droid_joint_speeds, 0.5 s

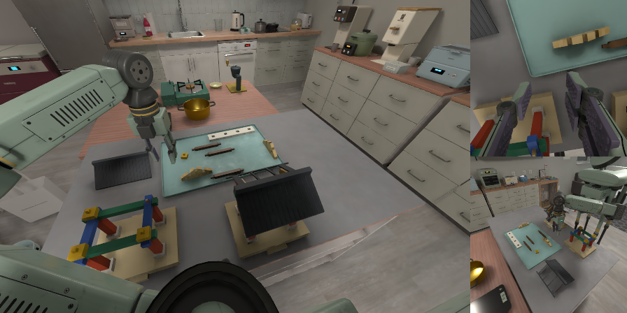R joints -68 110 73 108 65 99 -32, 655 72 978, -2 0 -100, -22 -98 0, 42. Torso joints 605. Base. Camera 234 -25 1337, 68 -21 -70, -30 -95 0

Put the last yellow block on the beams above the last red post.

[0.57, -0.07, 0.38, -0.66, 0.21, -0.10, 0.40, 0.65, -0.003, 0.000, 0.000, 0.000]
